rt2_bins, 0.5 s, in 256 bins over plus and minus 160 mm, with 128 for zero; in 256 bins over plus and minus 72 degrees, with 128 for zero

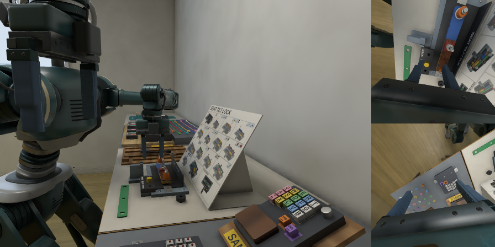R 334 -448 298, 0 0 -100, 0 100 0, 110. L 336 24 110, 0 -2 -100, 95 31 0, 46. Base. Camera 518 -736 332, -9 99 -15, 100 9 1

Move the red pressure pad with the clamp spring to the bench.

0 128 128 128 128 128 128 0 145 164 118 129 128 128 149 128 128 128
